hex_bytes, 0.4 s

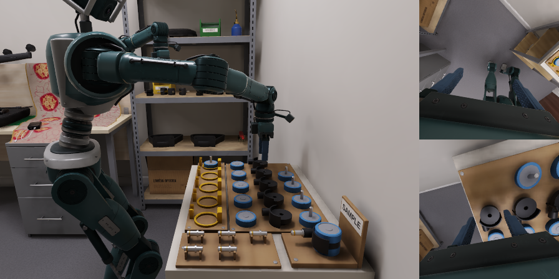R 185 332 956, 0 100 1, -4 1 -100, 63. L -216 86 1326, 0 100 0, 39 0 -92, 110. Base. Camera 387, -1 28 96, 100 2 0

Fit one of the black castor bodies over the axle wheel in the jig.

80080084D8008008006CB800800800800800800000800800800
